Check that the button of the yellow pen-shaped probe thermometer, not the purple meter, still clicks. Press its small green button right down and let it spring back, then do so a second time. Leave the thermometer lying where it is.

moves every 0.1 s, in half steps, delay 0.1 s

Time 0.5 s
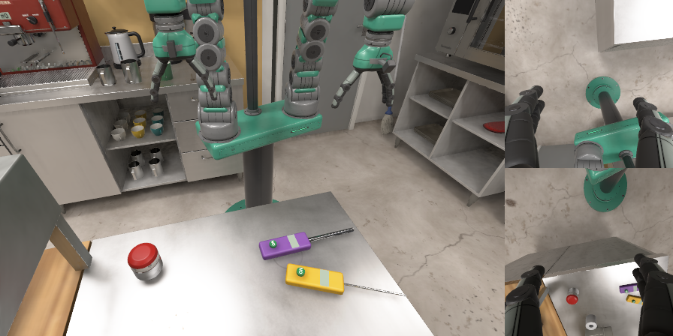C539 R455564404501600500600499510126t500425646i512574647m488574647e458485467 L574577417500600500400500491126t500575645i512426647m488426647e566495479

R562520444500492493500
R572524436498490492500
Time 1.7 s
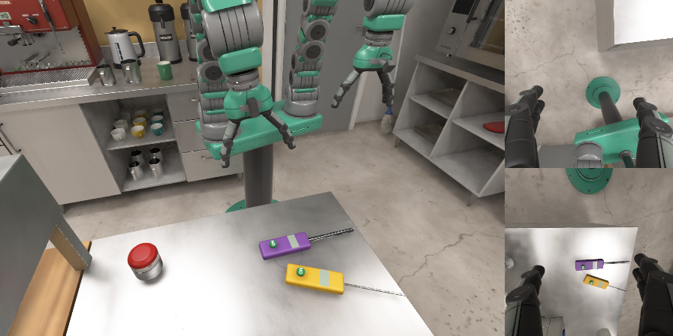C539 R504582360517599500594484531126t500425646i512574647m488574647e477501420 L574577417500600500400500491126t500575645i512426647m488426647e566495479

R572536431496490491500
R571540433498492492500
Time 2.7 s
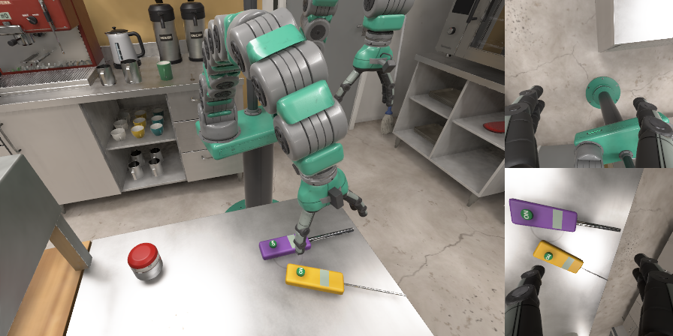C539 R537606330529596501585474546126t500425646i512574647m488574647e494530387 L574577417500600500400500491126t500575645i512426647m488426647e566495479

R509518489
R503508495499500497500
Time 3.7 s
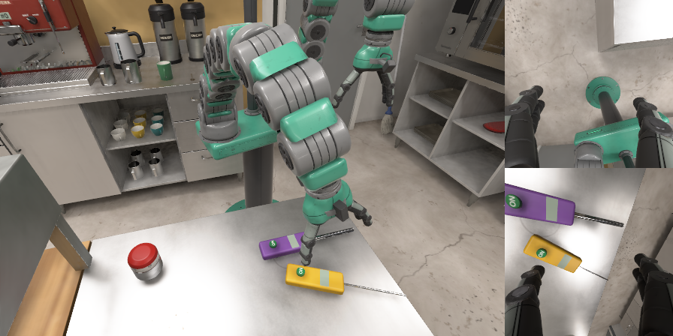C539 R538609328531595501584472546126t500425646i512574647m488574647e494532386 L574577417500600500400500491126t500575645i512426647m488426647e566495479

R495520504
R492524505
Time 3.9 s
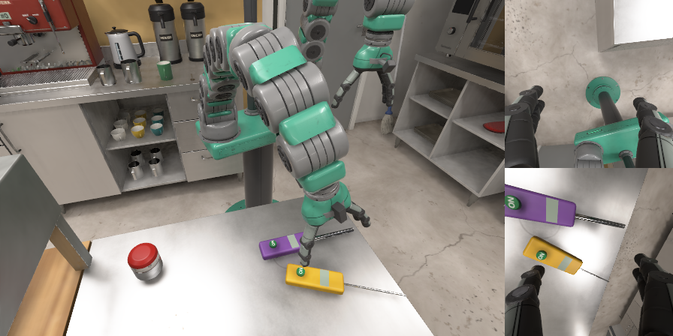C539 R537611329531595501584472546126t500425646i512574647m488574647e494533386 L574577417500600500400500491126t500575645i512426647m488426647e566495479

R494530506
R495532504
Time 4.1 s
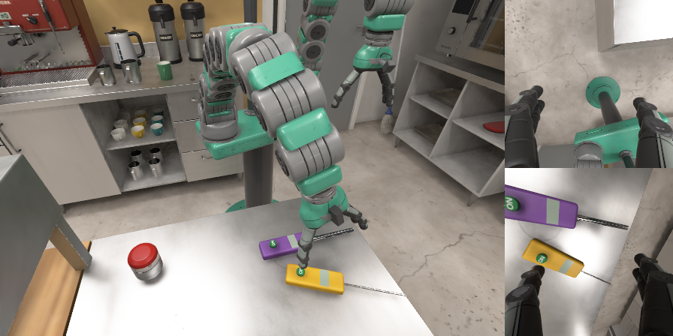C539 R537613329531595500584472546126t500425646i512574647m488574647e493533386 L574577417500600500400500491126t500575645i512426647m488426647e566495479

R499528502
R500522500
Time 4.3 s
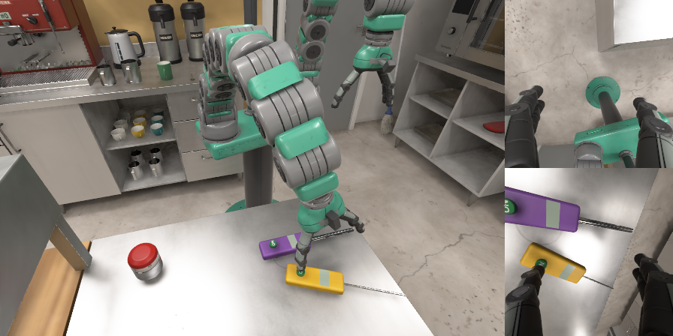C539 R536617329531595501584472546126t500425646i512574647m488574647e493534386 L574577417500600500400500491126t500575645i512426647m488426647e566495479

R500518500
R500516500
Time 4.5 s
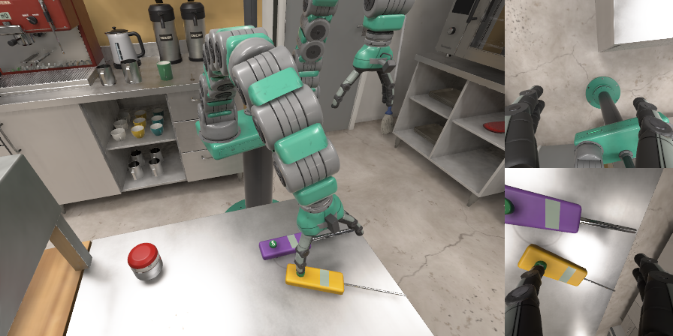C539 R536619329531595501584472546126t500425645i512574647m488574647e493535386 L574577417500600500400500491126t500575645i512426647m488426647e566495479

hold
hold
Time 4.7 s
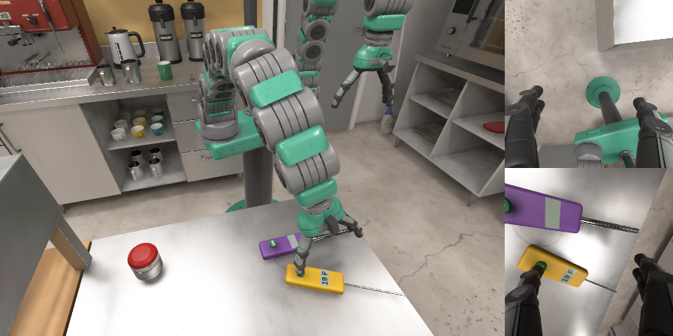C539 R536620329530595500584473547126t500424645i512574647m488574647e494535386 L574577417500600500400500491126t500575645i512426647m488426647e566495479

hold
R499498502
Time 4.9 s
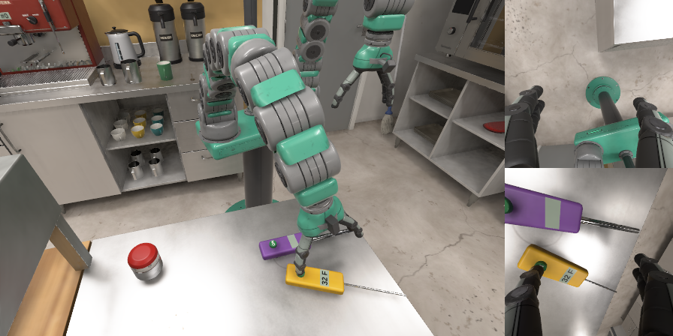C539 R536620329530595500585474547126t500424645i512574647m488574647e494535386 L574577417500600500400500491126t500575645i512426647m488426647e566495479

R499488502t500502501
R500482500
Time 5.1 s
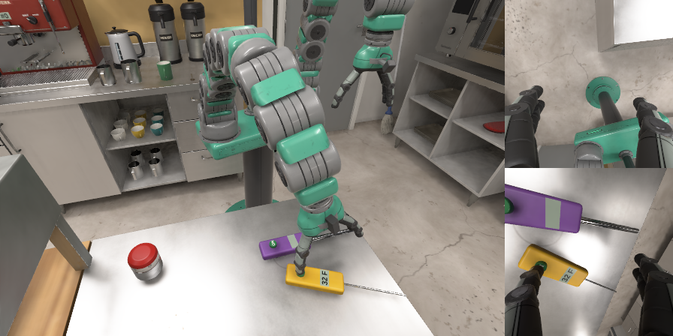C539 R536619329530595500584474547126t500424645i512574647m488574647e494535386 L574577417500600500400500491126t500575645i512426647m488426647e566495479

R500480500
Rt500500499
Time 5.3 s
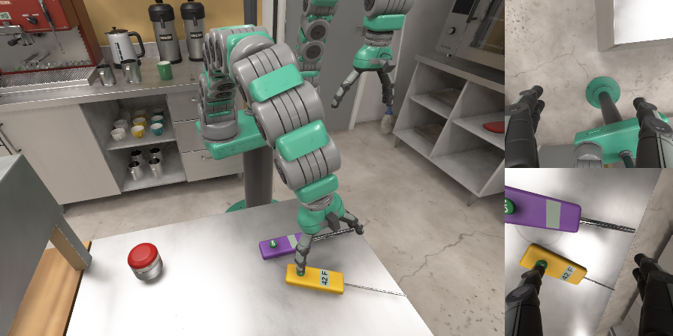C539 R536617329530595501584473546126t500425646i512574647m488574647e493534386 L574577417500600500400500491126t500575645i512426647m488426647e566495479

R500498500t500499500
R501510498
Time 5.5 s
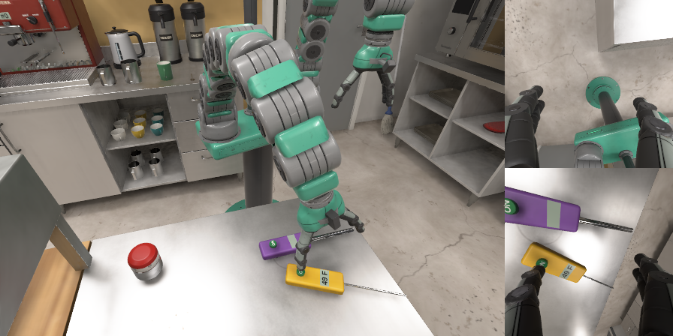C539 R536616329531595501584472546126t500426645i512574647m488574647e493534386 L574577417500600500400500491126t500575645i512426647m488426647e566495479

R501518498
R500522500
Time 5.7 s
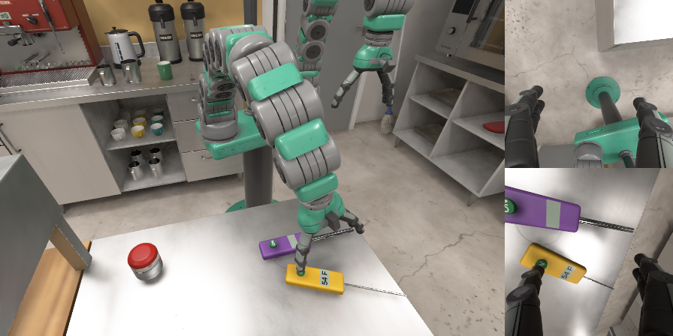C539 R536617329531595501584472546126t500424646i512574647m488574647e493534386 L574577417500600500400500491126t500575645i512426647m488426647e566495479

R500520500
R499514502t500501500
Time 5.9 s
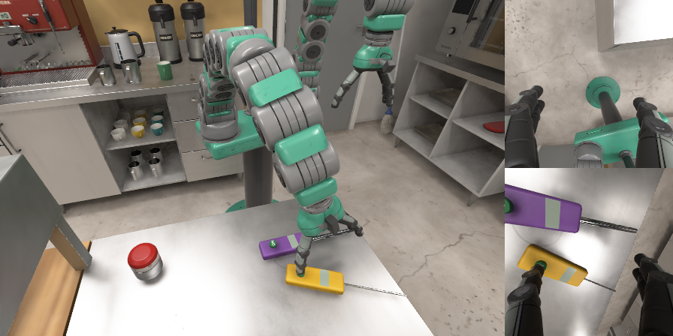C539 R536619329531595500584473547126t500424646i512574647m488574647e493535386 L574577417500600500400500491126t500575645i512426647m488426647e566495479

hold
R499510502
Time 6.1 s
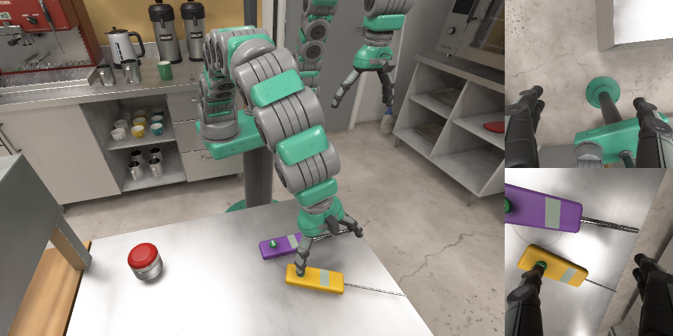C539 R536620329530595500584474547126t500424645i512574647m488574647e494535386 L574577417500600500400500491126t500575645i512426647m488426647e566495479

Rt500501500
R499506502
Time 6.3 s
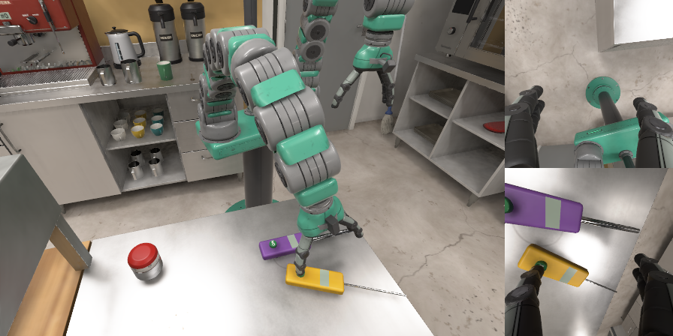C539 R536620329530595499585474547126t500424645i512574647m488574647e494535386 L574577417500600500400500491126t500575645i512426647m488426647e566495479

R499496502
R499482502
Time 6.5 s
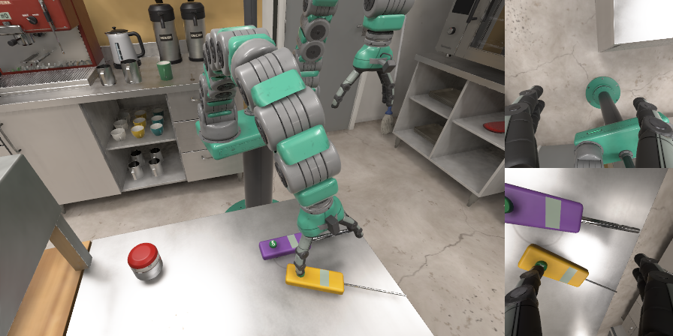C539 R536619329530595500585474547126t500425645i512574647m488574647e494535386 L574577417500600500400500491126t500575645i512426647m488426647e566495479

R497462505
R494444506
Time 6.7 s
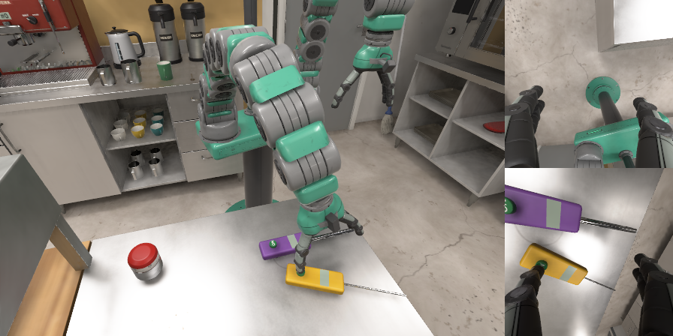C539 R536617329530595500584473546126t500425645i512574647m488574647e494534386 L574577417500600500400500491126t500575645i512426647m488426647e566495479

R489430510
R482426517
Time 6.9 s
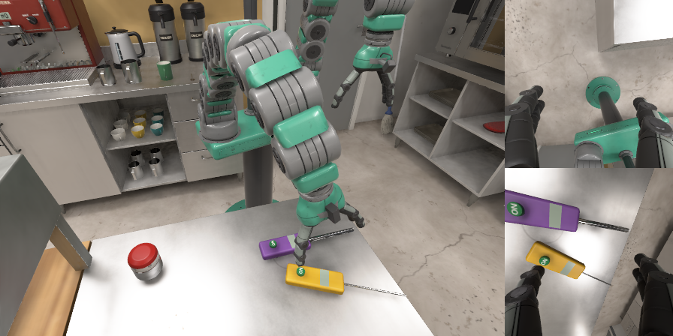C539 R535611330531595500584473546126t500425645i512574647m488574647e493532387 L574577417500600500400500491126t500575645i512426647m488426647e566495479

R476430525
R471442529
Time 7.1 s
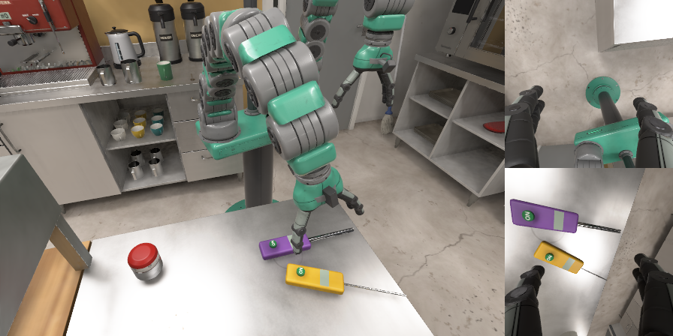C539 R533603332531595500584473546126t500425645i512574647m488574647e491527390 L574577417500600500400500491126t500575645i512426647m488426647e566495479

R468458530
R472472527
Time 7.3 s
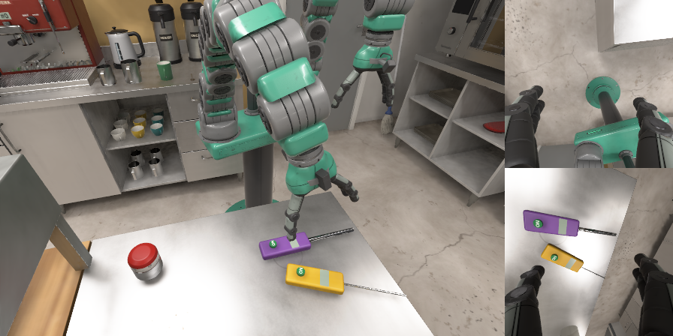C539 R530597336531595500584472546126t500425645i512574647m488574647e488522394 L574577417500600500400500491126t500575645i512426647m488426647e566495479

R478480522
R485490517
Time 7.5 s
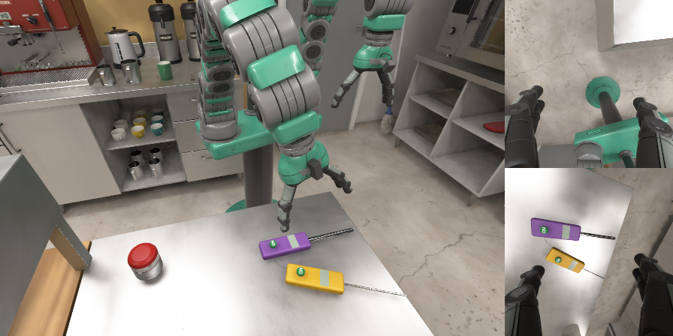C539 R527594338531595500584472546126t500425645i512574647m488574647e486519397 L574577417500600500400500491126t500575645i512426647m488426647e566495479

R493498508
hold
